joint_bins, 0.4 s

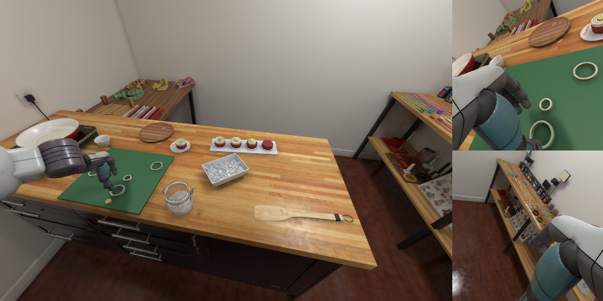R joints 125 102 -82 129 69 -102 65, 421 -585 1308, 0 0 -100, 69 -72 0, 119, tips 21 -14 152, 30 130 154, 6 130 155. L joints 88 96 -96 126 40 -62 82, 491 548 988, -1 0 -100, -83 -56 0, 58, tips 21 -19 153, 30 -97 155, 5 -97 155. Torso joints 539. Base. Head 12 41. Camera 148 17 1525, 74 15 -66, 20 -98 0

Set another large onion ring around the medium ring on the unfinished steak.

128 129 128 129 128 128 128 255 128 128 128 128 128 128 128 128 128 142 129 107 126 121 133 132 124 128 128 128 128 128 128 128 128 128 129 128 128 128 128 128
